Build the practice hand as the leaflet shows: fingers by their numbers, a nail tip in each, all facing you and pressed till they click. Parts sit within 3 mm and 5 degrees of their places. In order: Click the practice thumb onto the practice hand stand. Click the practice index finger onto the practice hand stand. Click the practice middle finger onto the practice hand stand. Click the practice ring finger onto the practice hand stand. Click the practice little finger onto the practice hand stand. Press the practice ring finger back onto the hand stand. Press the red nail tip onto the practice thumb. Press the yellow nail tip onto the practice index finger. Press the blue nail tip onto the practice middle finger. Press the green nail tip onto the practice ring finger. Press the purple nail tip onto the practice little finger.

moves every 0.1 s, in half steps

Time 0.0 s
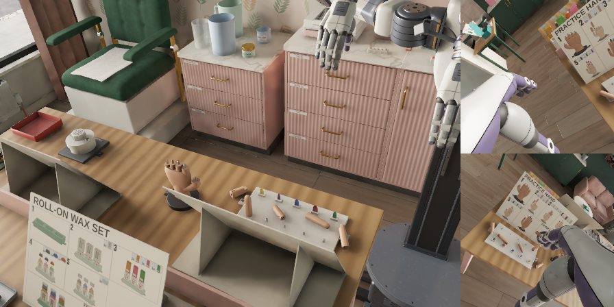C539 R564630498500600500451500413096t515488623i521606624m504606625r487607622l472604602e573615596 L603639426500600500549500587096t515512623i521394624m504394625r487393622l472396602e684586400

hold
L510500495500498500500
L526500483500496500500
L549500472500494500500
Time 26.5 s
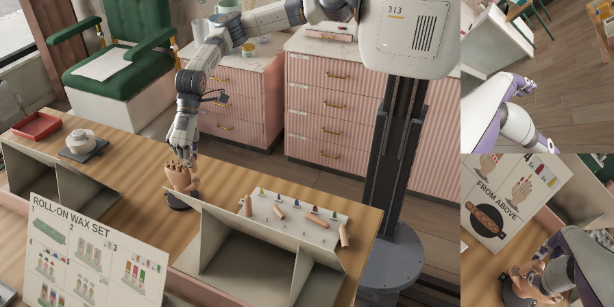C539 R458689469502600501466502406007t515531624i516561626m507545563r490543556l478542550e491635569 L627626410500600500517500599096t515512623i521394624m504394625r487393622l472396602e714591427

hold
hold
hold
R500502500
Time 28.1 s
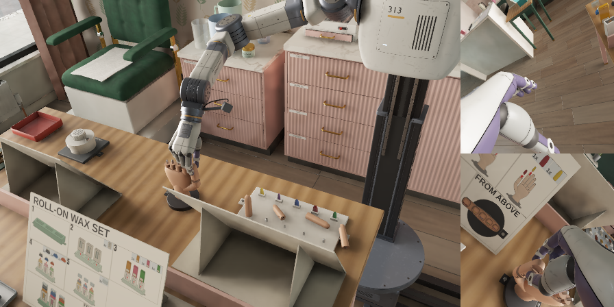C539 R459695468499600499463499407007t516531624i516561626m507545563r490543556l478542550e492637569 L628626411500600500517500599096t515512623i521394624m504394625r487393622l472396602e714591427

R500510500
R500512500
R500512500
R500512500
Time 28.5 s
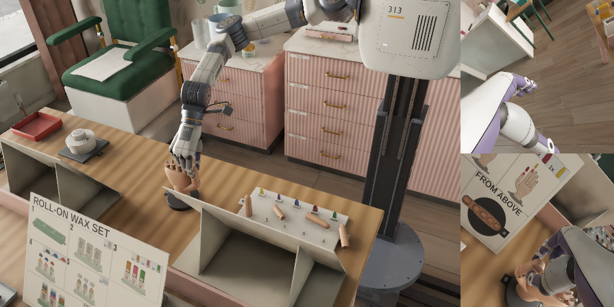C539 R459697468499600499463499407007t516531624i516561626m507545563r490543556l478542550e492638569 L628626411500600500517500599096t515512623i521394624m504394625r487393622l472396602e714591427

R500500500
hold
hold
hold
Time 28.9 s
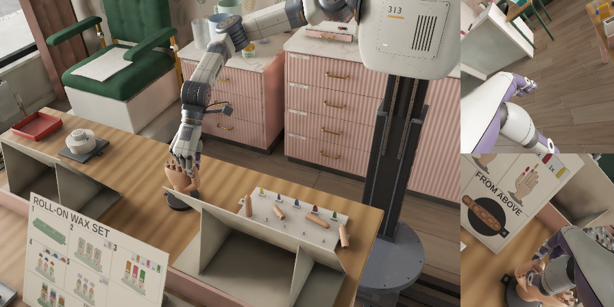C539 R459697468499600499463499407007t516531624i516561626m507545563r490543556l478542550e492638569 L627626411500600500517500599096t515512623i521394624m504394625r487393622l472396602e714591427

hold
hold
R498502499500498500500
R498504499500494500500
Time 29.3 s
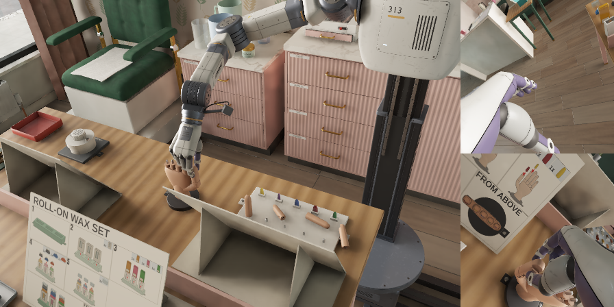C539 R459697468499600499464499407007t516531624i516561626m507545563r490543556l478542550e492638569 L628626411500600500517500599096t515512623i521394624m504394625r487393622l472396602e714591427

R500510500
R500518500
R499524502
R499530502
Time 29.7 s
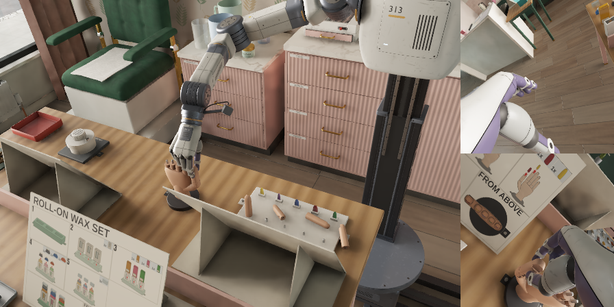C539 R459697468499600498466498406007t516531624i516561626m507545563r490543556l478542550e492638569 L628626411500600500517500599096t515512623i521394624m504394625r487393622l472396602e714591427

R497530501
R498528499t501518494i502482493
hold
hold
hold
